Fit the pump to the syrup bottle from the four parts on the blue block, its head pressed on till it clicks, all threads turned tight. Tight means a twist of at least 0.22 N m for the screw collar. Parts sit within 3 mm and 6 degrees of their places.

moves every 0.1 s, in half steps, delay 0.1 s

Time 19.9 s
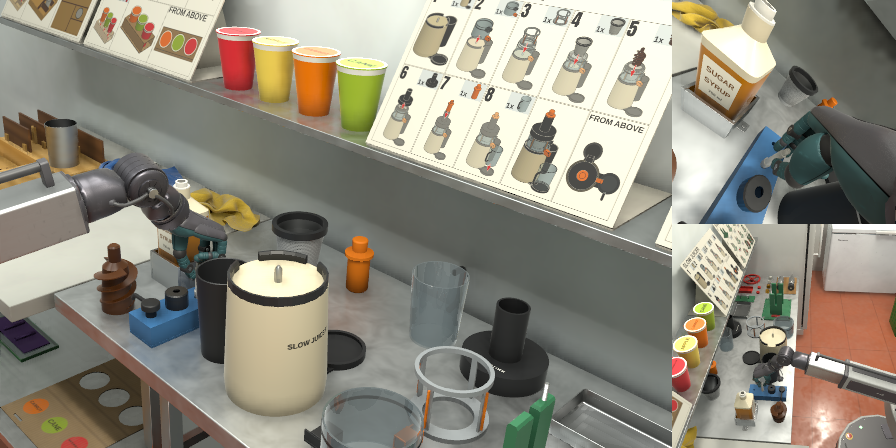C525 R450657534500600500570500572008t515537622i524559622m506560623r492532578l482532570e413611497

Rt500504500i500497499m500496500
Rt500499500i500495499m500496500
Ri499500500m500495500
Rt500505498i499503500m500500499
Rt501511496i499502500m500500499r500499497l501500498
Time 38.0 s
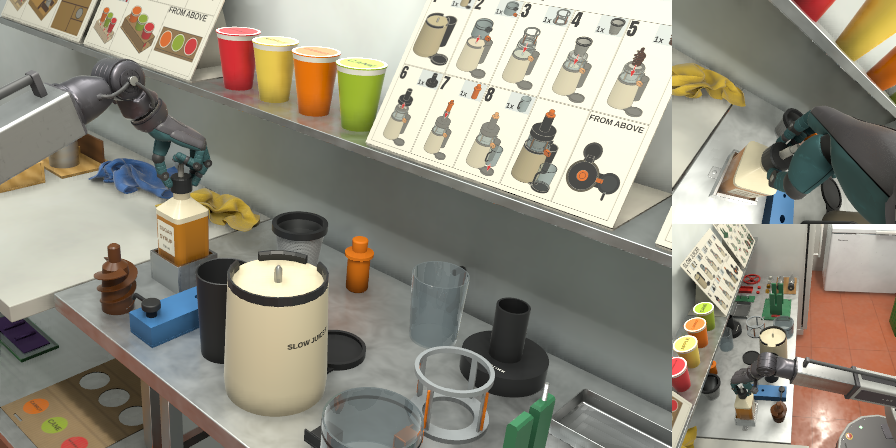C525 R438628567499600502594500535032t515522622i523569623m506568622r492529564l483531557e398585536

R499504498498610501500t501516496i499490498m501493498r500500499l501500500
R500504500498610501500t500506499i500497500m500498500l501500500
R500504500498596501500t499500500i500501500m500501500r499500500l500500501
R498504501499518498500t500499500r499500500l500500501
R500504503499436498500i499501500m500501500r500501500
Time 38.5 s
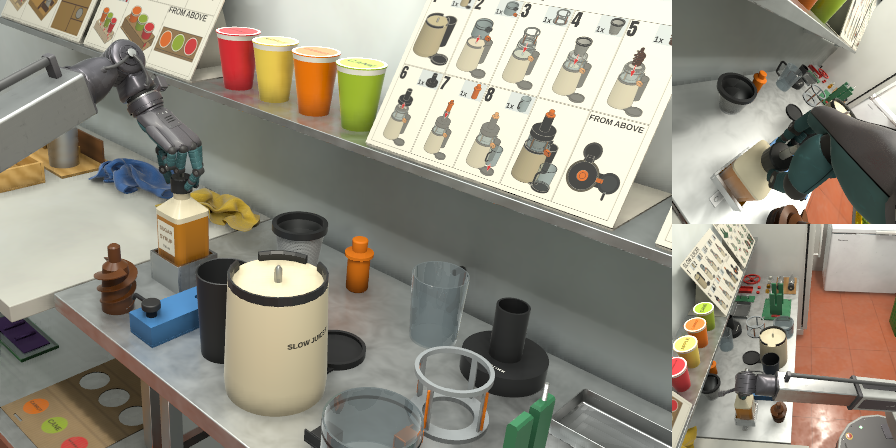C525 R437628567500600502586501449035t514520622i524571623m506569623r492529564l482531557e398585555

R500502503499400498500t501499500i500501500r500500499
R500500503500392497500t500498500i500502500m500502500r500500499
R500498500502390496500t500495500i500508500m500508500r500500503l500500504
R500498500503390497500t500496500m500509500r500499506
R500498500503390497500t500499500i500504500r500501509l500501509
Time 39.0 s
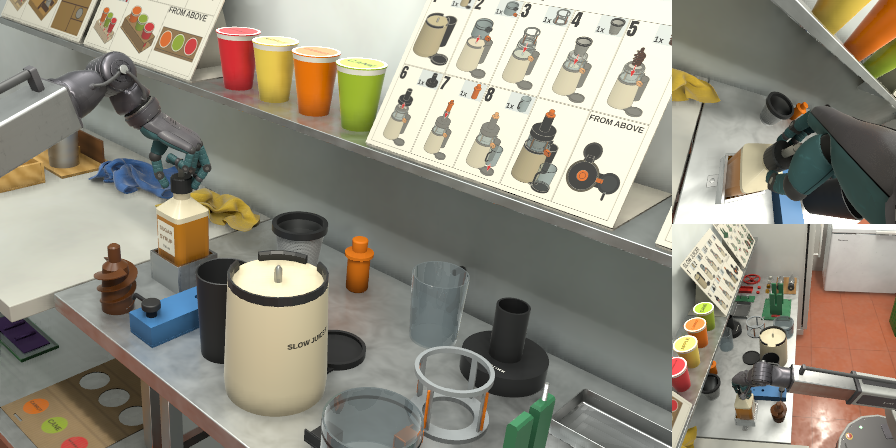C525 R437629567499600501591500540044t515517622i523577623m506575623r492529566l482531559e400586531

R502500499503390497500t500502500i500494500m501497500r499503510l500502511
R503500500503390497500t500506500m501494500
R503498500502390499500m500494500l500501505
R503498500502392499500t500504500i500494500m500495500r500500501
R503498500502406499500t500503500m500499500
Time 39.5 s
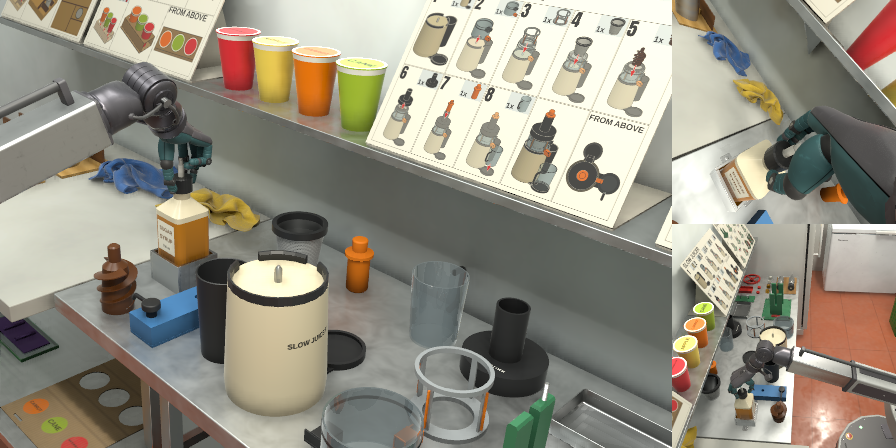C525 R437629567501600501511499599038t515521622i524573623m506574623r491532578l482532570e422586522

R503500500501482502500t500503500
R502500499501566504500t500503499i500492499m500497499
R499500498501602504500t501511497i499489498m500493498r500499496l501500498
R500500500500610503500t502519495i498485497m499489497l501499496
R500500500500610500500t503521494i498485497m499489497r500499496l502499496
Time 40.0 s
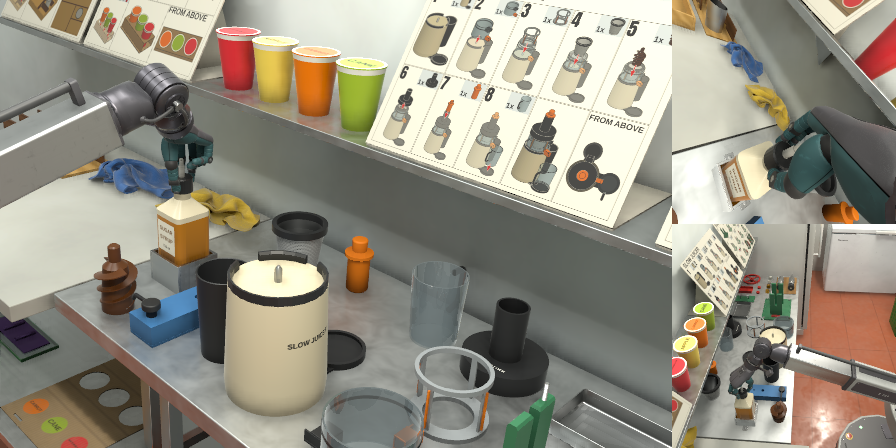C525 R437629567499600502527499596034t514522622i525570624m506572623r491531578l482532570e416586522

R500500500500610500500r500499496l502499496
R500500500501610502500t504521494r500499496l501500496
R500500500500610500500r500499496l501499496
R500500500498610501500r500499496l501499496
R500500503500610503500t503516496i498490498m500493498l501500498
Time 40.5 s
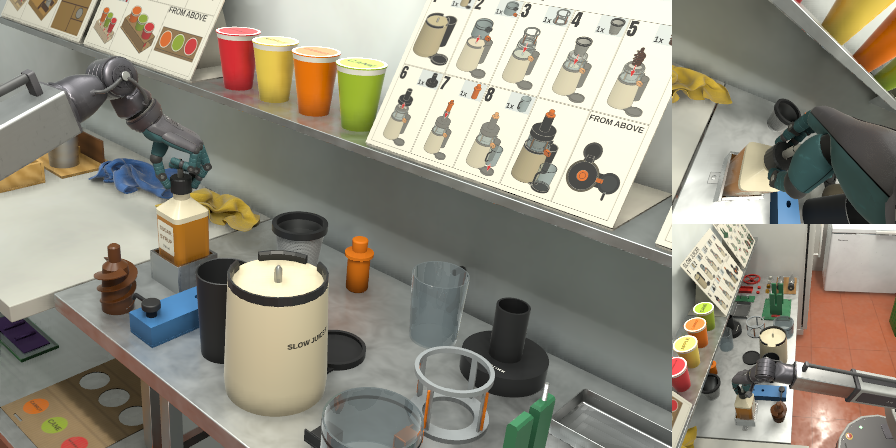C525 R437629566500600502599500515032t515522622i525569623m506570623r491530572l484531562e396586541

R500500503500610503500t501506499i499496500m500498500r500500501l500501501
R500500503498596501500t500499500i500501500m500501500r500501502l500500502
R500500503497518500500l500500502
R498500501497436500500t500499500
R499500498499398498500t500499500i500500499m500501500
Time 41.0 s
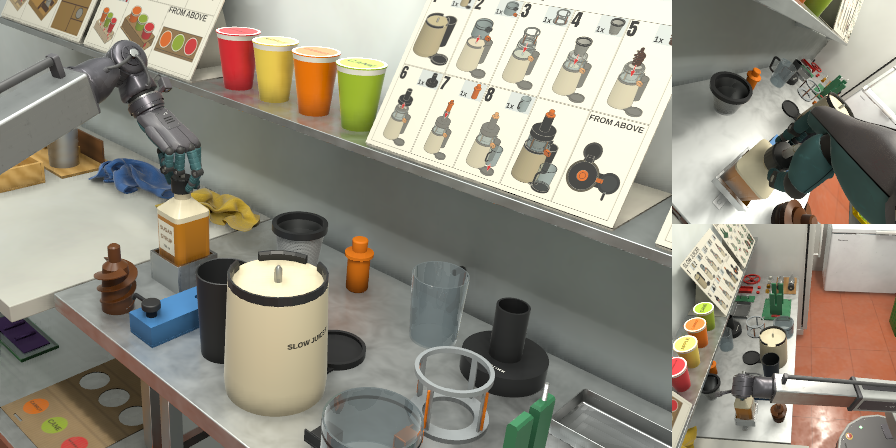C525 R437629567500600502592501461036t515521622i525572624m506572623r492530573l484531562e396585551

R500500500500390497500t499497500i500502499m500503500
R500500500500390497500t500494500i499507499m500506500r500500502l500500502
R500498500500390497500t500495500i498508498r500501503l499501505
R502498499500390497500t501498500i499505499m501503500r500501503l499501505
R503500500502390499500t500503500i499496500m501498500r500501503l499502507
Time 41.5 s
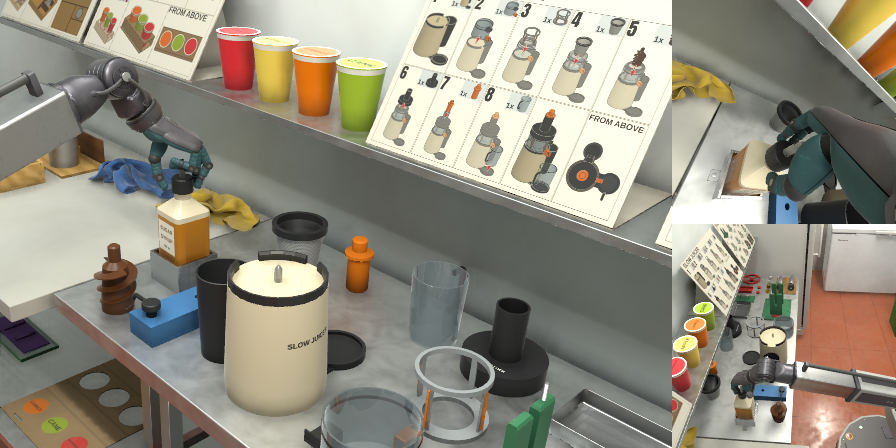C525 R437629567500600501587500550046t515516622i524578623m506577623r492530575l483531564e400586531

R503500500502390499500t500506500i500491501m500495500
R503498500502390499500t500506500i500490501m500495500
R503498500503390500500i500496500m500495500l500500501
R503498500503404500500t500504500m500501500
R503500500501482502500t500504500
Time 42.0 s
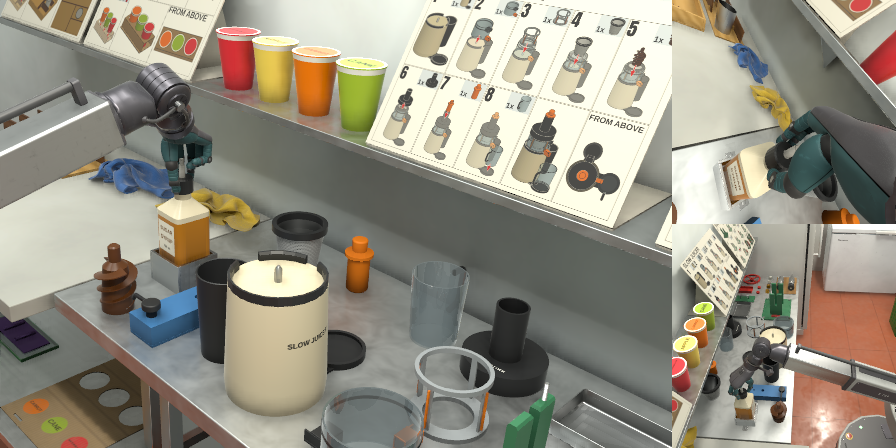C525 R437629567501600501492499600036t515521622i524572623m506573623r492531578l482532570e426586523

R502500499500564503500t500503499i500494499m500497499
R500500500500602503500t501511497i499490499m500492498r500499496l501500498
R500500503501610502500t502518494i498485498m500488497l501499496
R500500500501610502500t503520494m500488497r500499496l502499496
R500500500501610502500i498486497r500499496l502499496
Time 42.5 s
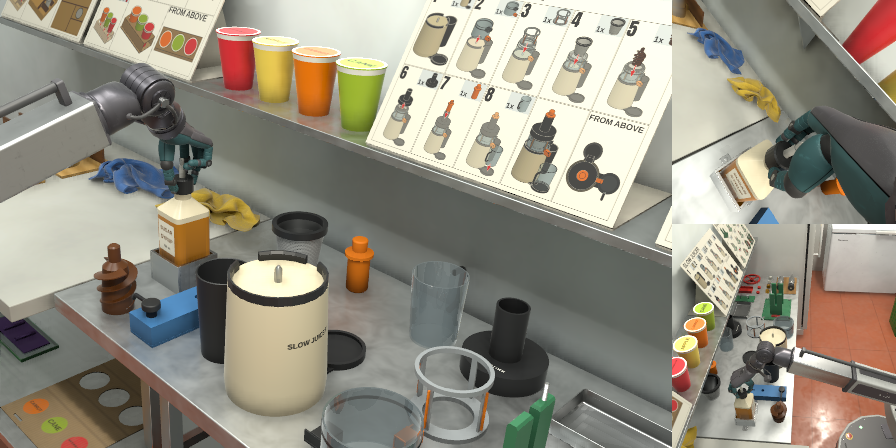C525 R437629567499600502555499583032t514524622i524570623m506572623r492531575l482531567e406587525

R502500499500610500500r500499496l502500496
R500500500498610501500m499490497r500499496l501499496
R501500502498610501500r500499496l501499496
R501500502498610501500t502515496i498490498m500493498l501500498
R501500502498610501500t501505499i499497500m501498500r500500501l500501501
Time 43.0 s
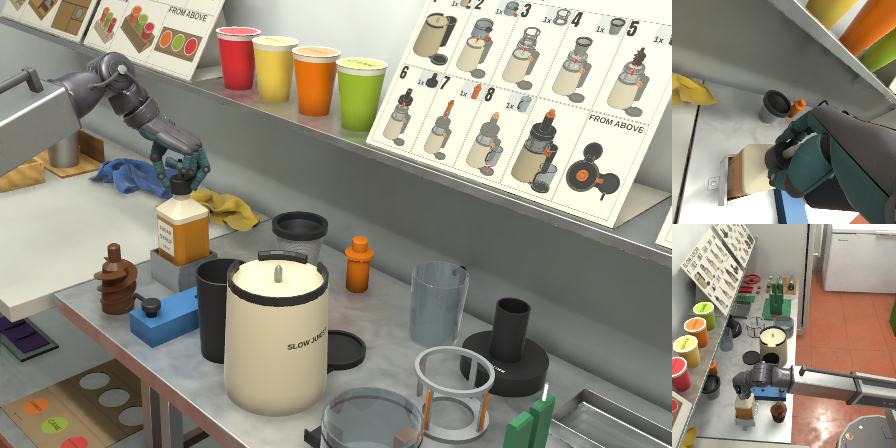C525 R437629567500600503600500494032t515523622i525569623m506571623r492529570l484530561e396586546

R501500502498594501500t500499500i500501500m501500500r500501502
R500500503498518501500m500501500l500500502
R500500500497436500500t500499500
R500500497499398498500t500499500i500500499m500501500l500500501
R500500500499390498500t500497500i500501500m500503500
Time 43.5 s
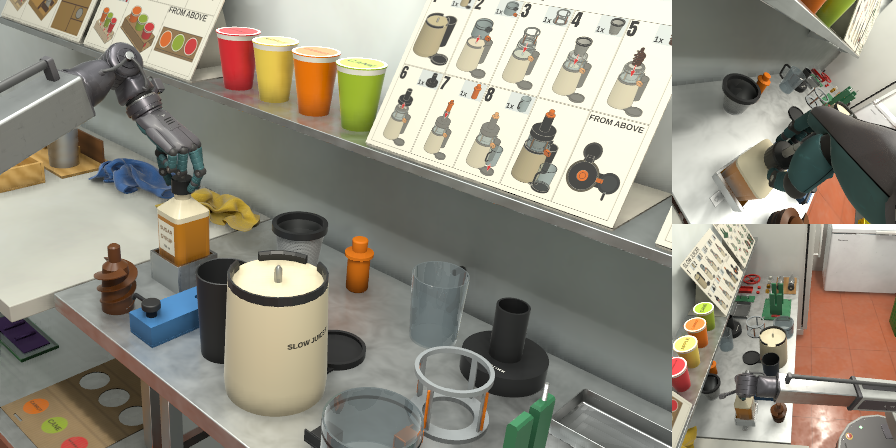C525 R437629567500600502598500479037t515522622i525573623m506573623r492530572l484531562e396586545

R500500500500390497500t500494500i499506500m500506500r500500502l500500503
R500498500500390497500t500496500i499507500r499501503l499501505
R502498499502390499500i499504500l499501505
R503498500502388499500t500504500i499494500m500497500r499501503l499502506
R503498500503390497500t500506500i500491500m500493500
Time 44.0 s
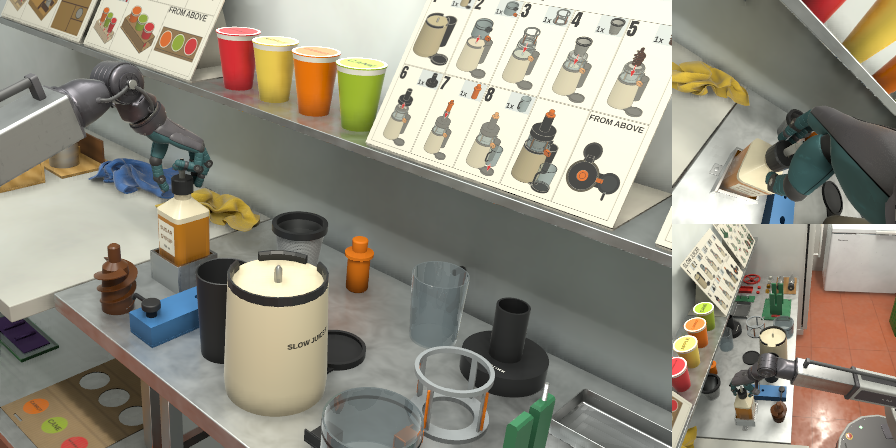C525 R437630567500600501568500574047t515517622i524579623m506579623r491531576l482531567e407587525

R503500500503390497500i500495500m500495500
R504500502502388499500t500504500i500495500m500495500
R504498502500396500500t500503500i500497500m500500499
R503498500501436502500t500504499i500495499m500498499
R503498500501478502500t500513496i499492498m500494498r501499496l501499498
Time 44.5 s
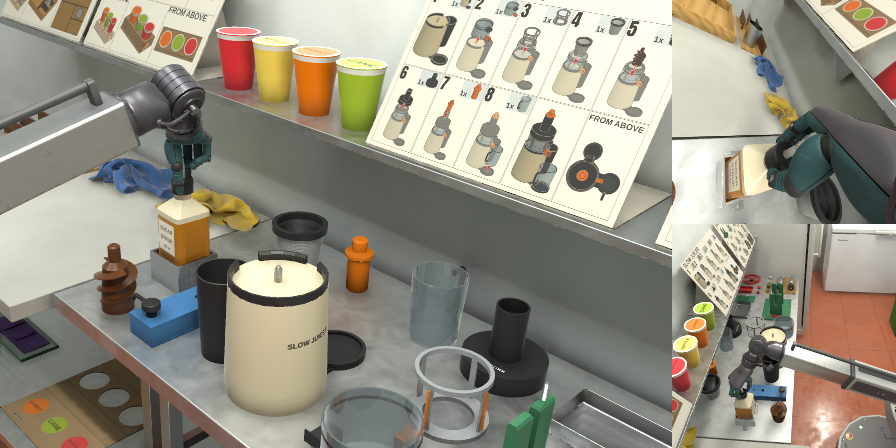C525 R437629567501600501477499597036t516522623i524571623m506574623r491531578l482532570e429586524

Rt500521493i499489497m500490497l501499496
Rt499514496i499492499m500493499r500499496l502499496
Rr500499496l502500496
Rr500499496l501500496
Rm500493498r500499496l501499496
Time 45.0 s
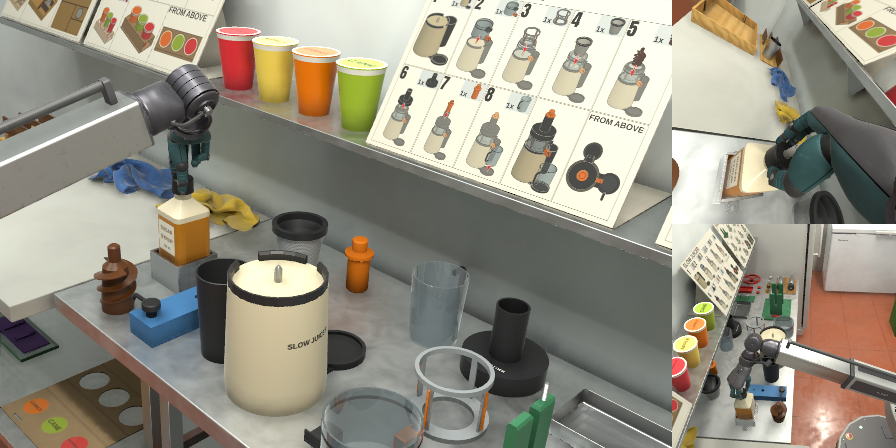C525 R437629567500600502473498596033t516523622i524570623m506572623r492530574l484531564e430586524

Rr500499496l500499496
Rr500499496l500500496
hold
Rr500499496l500500498
Rr500500496l500500498
R501498502500524500500
R500498503498568501500r500500497
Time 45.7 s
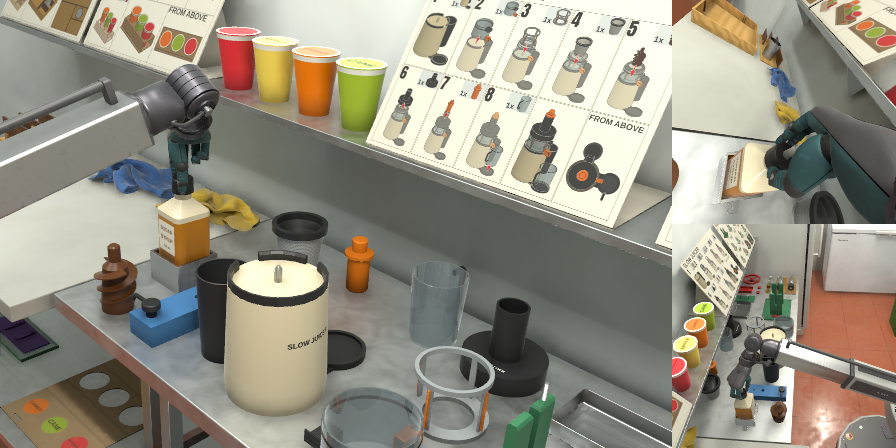C525 R437629567500600502476498597033t516523622i524570623m507572623r492529566l483531557e428586524

R500500503500598503500
R501500502501608502500t501515496r500500497
R501498502500610500500t502517495i498492498m499492497
R503498503500610500500t502519494i498491498m499491497
R504498505500608500500t502520494i498490498m500490497
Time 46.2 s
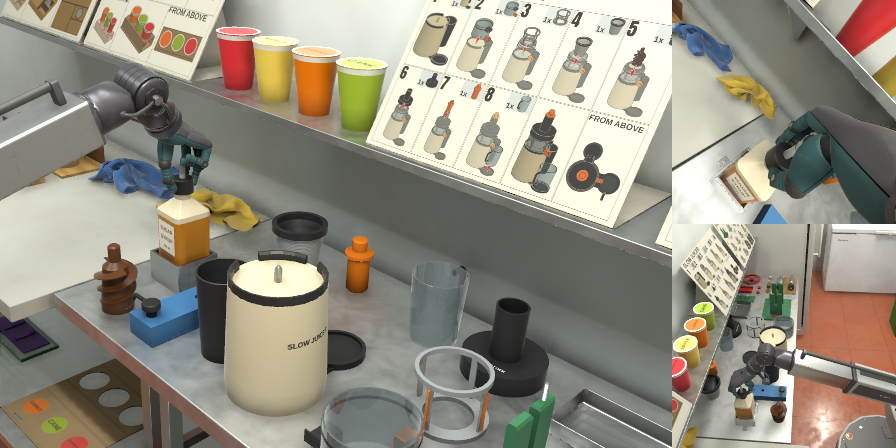C525 R437630567499600501556499583033t514523622i524569623m506572623r492528564l483531556e409587524

R503498503500608500500m500491497
R504498502498610501500
R506498501498610501500
R506498501498610501500t502511497i499495499m500495499r500500499
R504498502498610504500t500501500i500501500m501500500r500500501
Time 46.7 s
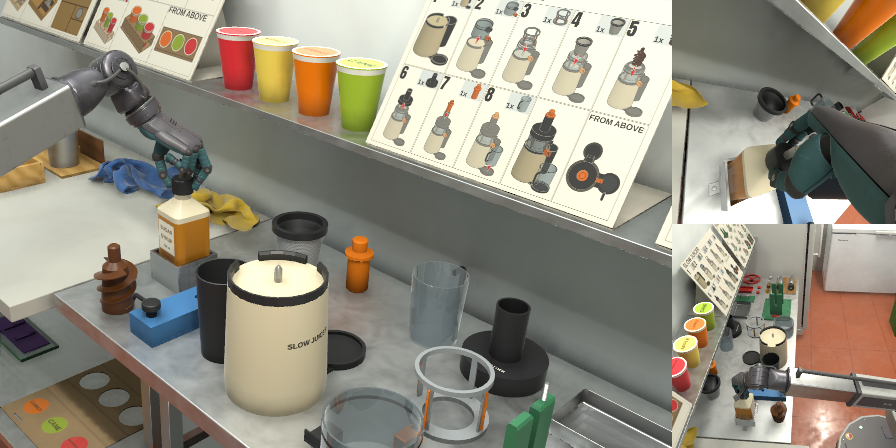C525 R438630568500600503599501484032t514523622i524569623m506572622r492528564l483531556e397586550

R503498500498560501500t501500500m500501500r499500500
R500498500497470500500t501500500i500501500m500501500r500500499
R497500497497410500500t501500500i500501500r500500499
R498500494499392498500t500499500i500502500m500501500
R499500496500390497500t499496500i500505500m500505500r500500501
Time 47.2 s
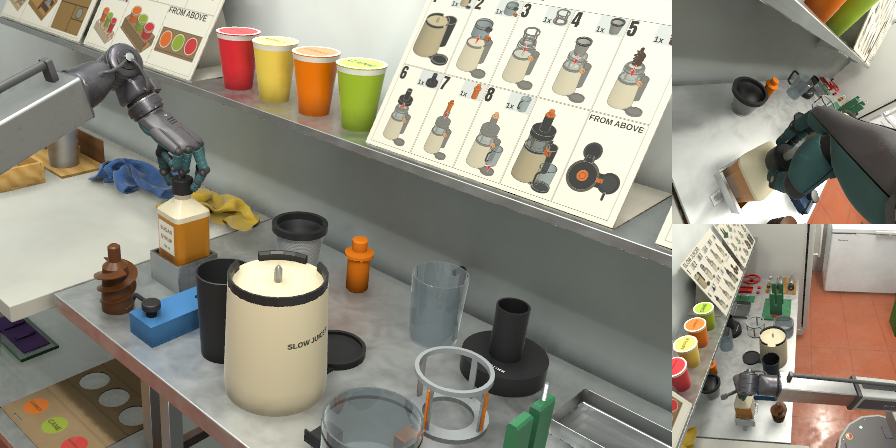C525 R438629568500600502599501490037t514521622i524571623m506573623r492528564l483531556e396586543

R500500497500390497500t500495499i500507500r500501505l500500502
R503500497500390497500t500497500l500500509
R503500497502390499500t501499500i500503500m500501500
R503500497502390499500t501504500i500495500m500496500r499502510l499502512
R503500500502390499500t501508500i500495500m500493500r499502508
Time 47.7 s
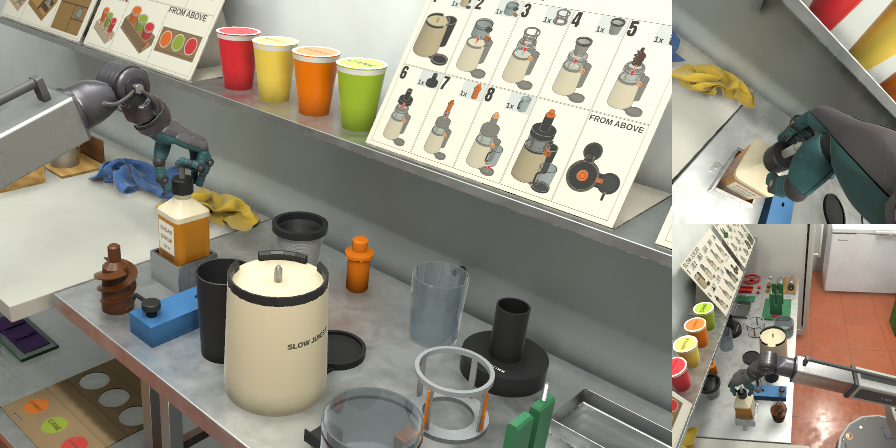C525 R437630567500600501567499574047t514516622i524578623m506578623r492529570l483530563e405587526

R504500502502390499500t500505500i500495500m500496500
R503498500502388499500t500504500i500495500m500496500
R503498500503438500500t500499500i500499500m500501500
R503500500503528503500t500507498i499496499m500496499r500499498l501500499
R502502499500588503500t501516496i499493499m500493498r500499496l502499496
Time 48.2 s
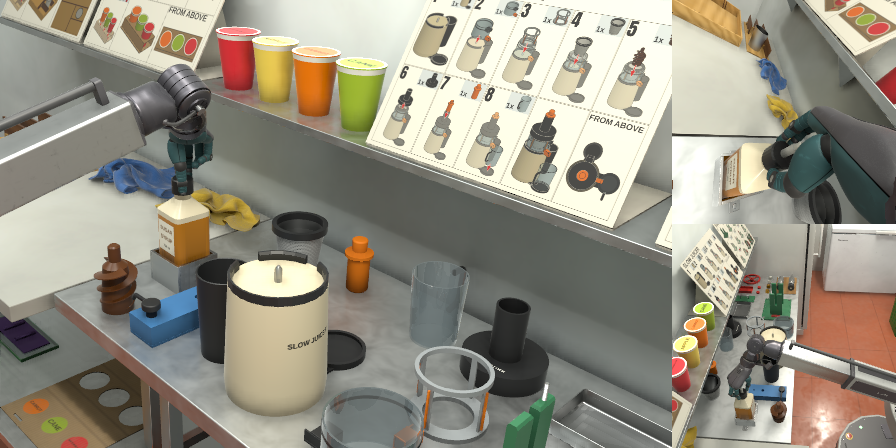C525 R438629567501600502489498599037t515521622i524572623m506572623r491531578l481532571e424587523

R500500500500606503500t502521494i498489498m500490497
R498500501500610503500r500499496l502499496
R498500501501610502500t504520494i498488498m499490497r500499496l502500496
R500500503501608502500i499488498r500499496l501499496
R500500503498608501500r500499496l501499496
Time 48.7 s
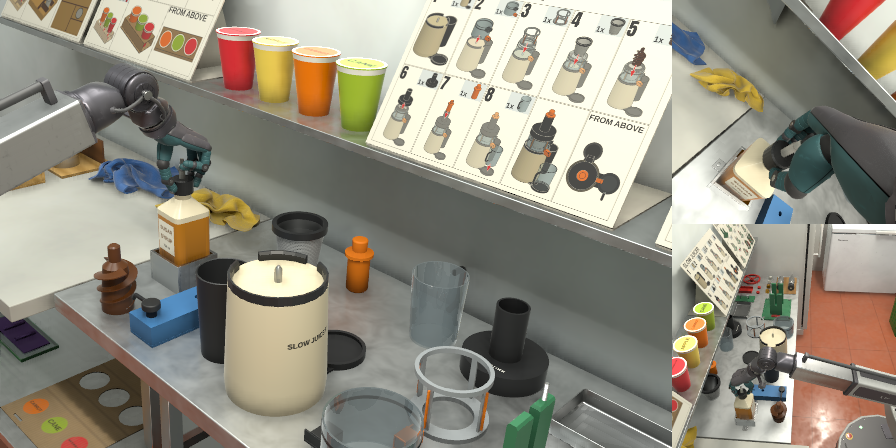C525 R438630567499600502578499562032t514523621i524571623m506570622r492530573l483531564e401587529

R500500503498610501500t505521494r500499496l501499496
R501500504498610501500m500492498r500499496
R501500504498610501500t502511497i499495499m500496499r500500499l500500499
R501500504498610501500t500501500i500501500m500501500r500501502l500500502
R501500504498560501500t500499500
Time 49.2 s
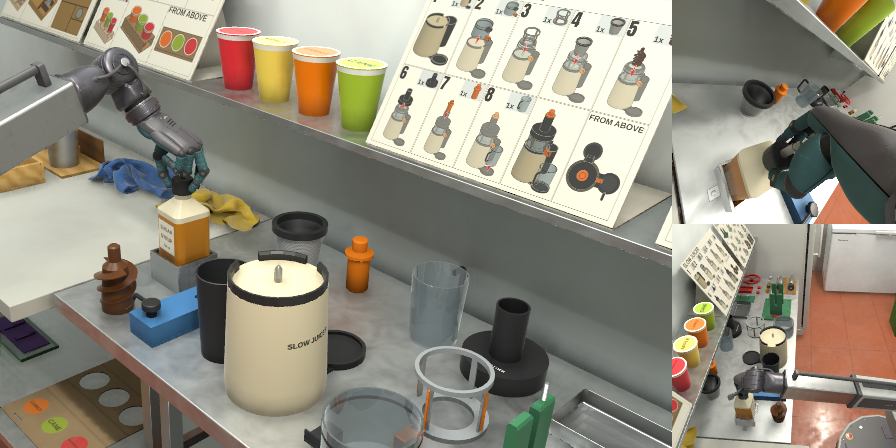C525 R438630567500600503593501464033t513523622i524571623m505570622r492529569l483530560e398586554

R501500504497472500500i500501500m500501500
R501500502497412500500t502500500i500501500
R502500499499394498500t501499500m500500499
R502500499500390497500t500496500i500505500m500504500l500501501
R502500499500390497500t500495500m501506500r500501503l500500503
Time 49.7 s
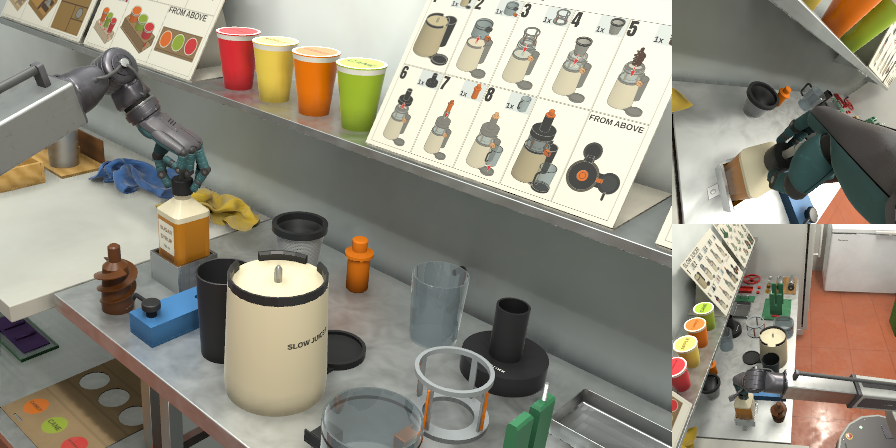C525 R438630567500600501599500510037t514520622i524573623m505572622r492530571l483530562e397587538

R502500499502390499500t501501500i500496500m501498501r499502506l499503509
R503500500502390499500t501502500i500495500m501497501
R504498499502390499500t501502500i500495500
R504498499502390499500i500496500m500496500
R503498500503440500500t501509499i499496500m500496499r500499499l500500501
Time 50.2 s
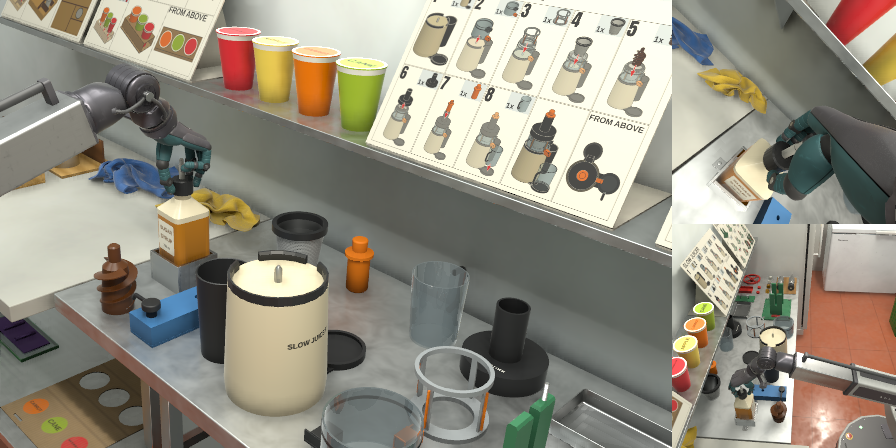C525 R438630567500600501551499586038t515519622i524572623m506573623r491532578l482532570e410587524

R503500500501528502500t502517496i499492498m500493497r500499496l501499497
R500502500500588503500t502519495i498491498m500493497
R498500501500606503500t502515496m500494498r500499496l502499496
R498500501501608502500t503516496i498490499m499493498r500499496l502500496
R500500503501610502500t503518495i499489498m499492498r500499496l502500496
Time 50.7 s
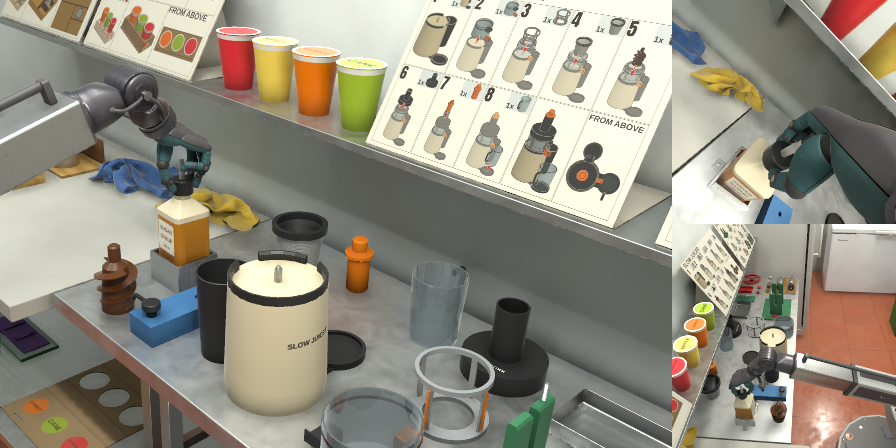C525 R438630567499600501578500563033t514523622i524571623m506570622r491531575l483531566e401587529

R500500503500610503500t503519495r500499496l501499496
R501500504498610501500t504519494r500499496l500499496
R501500504498612501500t502510498i499495499m500496499r500500499l500500499
R501500504500610503500t501500500i500501500m500501500r500501502l500501502
R503500503498560501500t501499500
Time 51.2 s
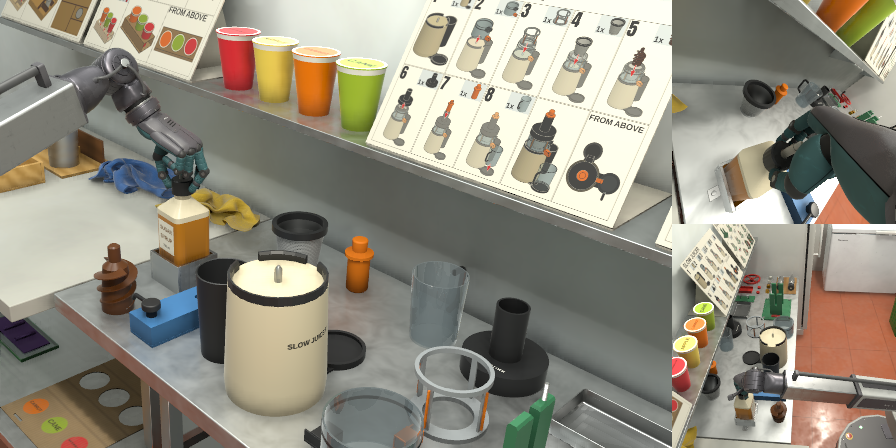C525 R438630567500600503593501464033t513522622i524571623m506570622r491530571l483530560e398586554

R503500503497472500500i500501500m500501500
R500500500497412500500t501500500i500501500
R499500498499394498500t500499500i500502500m500501500
R502500499500390497500t500496500i500505500m500505500l500500501
R503500500500390497500i500506500m501506500r500500502l500500504
